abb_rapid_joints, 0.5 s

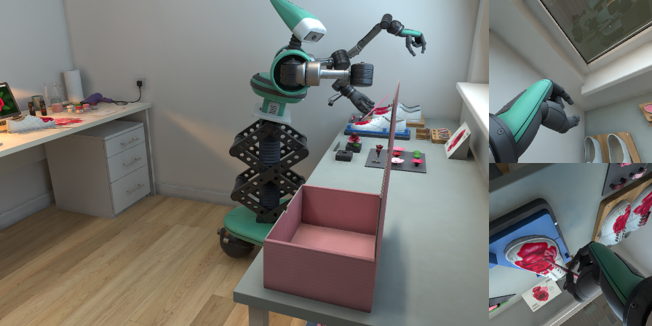R joints 103 8 -105 111 40 -108 8, 472 -16 91, 55 -79 -26, 53 57 -63, 0, tips 17 35 106, 19 53 108, 7 43 67, -10 42 59, -22 40 54. L joints 99 25 -48 82 38 -86 37, 699 126 365, 35 0 -94, -94 1 -35, 13, tips 15 -27 124, 15 -67 125, 6 -43 74, -10 -40 66, -21 -39 60. Torso joints 165. Base. Camera 51 -1978 519, -10 94 -34, 99 10 -2
T_ROB_R: MoveAbsJ [102.8,7.9,-104.9,111.2,39.7,-108.3,7.8], vmax, fine, tool0;
T_ROB_R: g_MoveTo 0.0;
T_ROB_R: Set_thumb [17.0,34.9,106.5];
T_ROB_R: Set_index [18.9,52.9,108.4];
T_ROB_R: Set_middle [6.6,43.5,67.3];
T_ROB_R: Set_ring [-10.2,42.0,59.2];
T_ROB_R: Set_little [-21.9,40.1,53.9];
T_ROB_L: MoveAbsJ [99.3,25.2,-48.1,81.9,37.8,-85.8,36.7], vmax, fine, tool0;
T_ROB_L: g_MoveTo 13.5;
T_ROB_L: Set_thumb [15.3,-26.6,123.8];
T_ROB_L: Set_index [15.1,-66.6,125.3];
T_ROB_L: Set_middle [6.4,-43.4,73.8];
T_ROB_L: Set_ring [-9.9,-40.0,66.2];
T_ROB_L: Set_little [-21.1,-39.3,59.5];
Set_torso [165.4];
Set_base [0.0,0.0,0.0];

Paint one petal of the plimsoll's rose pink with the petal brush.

T_ROB_R: MoveAbsJ [102.6,5.6,-101.1,101.8,39.4,-104.3,5.8], vmax, fine, tool0;
T_ROB_R: Set_thumb [16.9,37.7,105.5];
T_ROB_R: Set_index [19.3,49.6,106.3];
T_ROB_R: Set_middle [6.5,43.7,66.8];
T_ROB_R: Set_ring [-10.3,42.1,59.2];
T_ROB_R: Set_little [-21.0,40.9,53.1];
T_ROB_L: MoveAbsJ [99.3,25.1,-48.2,81.8,37.8,-85.8,36.7], vmax, fine, tool0;
T_ROB_L: g_MoveTo 13.7;
T_ROB_L: Set_thumb [15.3,-26.7,123.8];
T_ROB_L: Set_index [14.8,-66.8,125.7];
T_ROB_L: Set_middle [6.4,-43.6,73.2];
T_ROB_L: Set_ring [-9.9,-39.9,66.2];
T_ROB_L: Set_little [-21.6,-39.3,59.4];
Set_base [0.0,-0.1,0.0];
